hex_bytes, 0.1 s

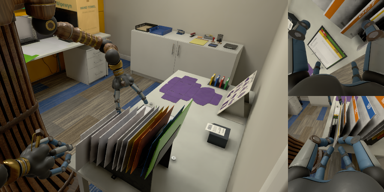R -289 647 583, 40 46 79, 50 61 -61, 28, tips 0 -24 179, 24 0 178, 0 24 179, -24 0 178. L -40 660 979, 38 89 -24, -53 0 -85, 195, tips 0 109 179, 110 0 179, 0 -110 179, -110 0 179. Base. Camera 896, 3 53 85, 100 -6 0

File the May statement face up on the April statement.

80C806821803800840DBA800800800800800800800800800800800800800800800800800800000800800800800800800800800800800800800800800800
